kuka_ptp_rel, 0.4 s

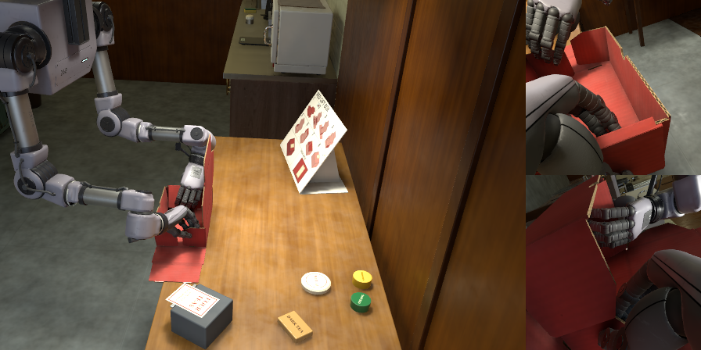R joints 0 4 91 68 -68 -116, 462 -114 835, 55 34 -76, -11 94 33, 0, tips 15 38 123, 21 49 124, 5 53 124, -12 57 121, -28 49 109. L joints 6 -10 88 31 -100 -65, 362 88 817, -34 -7 -94, -23 97 2, 36, tips 14 -23 124, 23 -71 125, 5 -75 124, -14 -78 122, -34 -75 108. Torso joints 560. Base. Camera 878 -1340 1763, -14 86 -49, 98 18 5

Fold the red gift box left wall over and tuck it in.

L: PTP_REL {A1 -0.40, A2 -0.21, A3 0.39, A4 -0.14, A5 0.76, A6 0.73}
L: GRIP(0.0)
L: SET_thumb({thumb_x 4.2, thumb_y -37.1, thumb_z -14.0})
L: SET_index({index_x -1.5, index_y 18.0, index_z -4.7})
L: SET_middle({middle_x 0.0, middle_y 7.5, middle_z -2.2})
L: SET_ring({ring_x -0.4, ring_y 5.3, ring_z -1.0})
L: SET_little({little_x 1.1, little_y 2.4, little_z 0.6})
